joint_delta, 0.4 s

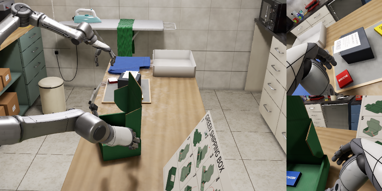R joints 81 84 -89 109 101 -24 56, 677 -297 127, -5 67 -74, 99 -5 -11, 69, tips 12 8 134, 25 93 135, 6 93 135, -11 94 132. L joints 98 86 -111 98 82 -37 41, 700 502 137, 0 -1 -100, -100 -4 0, 70, tips 12 -7 134, 25 -94 135, 7 -94 135, -11 -95 132. Torso joints 664. Base. Camera 562 -1268 792, 19 88 -44, 98 -20 1

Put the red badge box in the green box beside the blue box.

R500500500500500500500501t500500500i500500500m500500500r500500500 L494499503484510503481499t500500500i500500500m500500500r500500500 B500500500
